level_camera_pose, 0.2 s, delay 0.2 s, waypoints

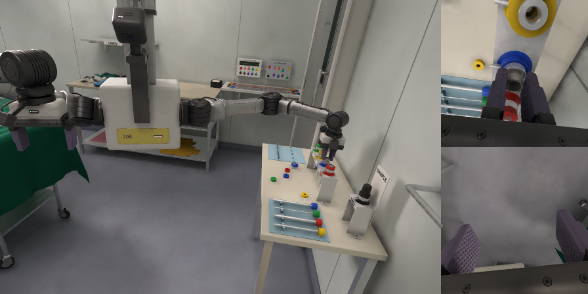R -393 280 549, 0 100 0, -98 0 -19, 94. L 519 495 1010, 0 100 -1, 99 0 -15, 20. Base. Camera 1464, 3 43 90, 100 -7 0
R402570387500600500402500481094 L630624503500600499599500485020 B500500500

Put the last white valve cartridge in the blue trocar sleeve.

R401570387500600500402500481094 L629626503500600500599500484000 B499500500
